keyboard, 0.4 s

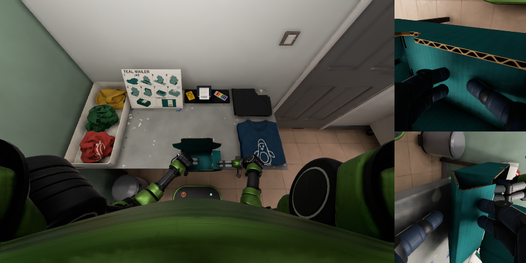R 154 976 223, -87 48 9, -49 -85 -19, 41, tips 0 -30 146, 12 29 146, -12 28 146. L -21 997 242, 48 85 19, -87 48 7, 20, tips 0 16 144, 12 -21 147, -12 -21 147. Base. Head 0 65. Camera 1022, 0 90 43, 100 0 0

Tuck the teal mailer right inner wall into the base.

R> a28 r26 w1 i1 e3 l13 x1 L> z19 thumb 0 4 0
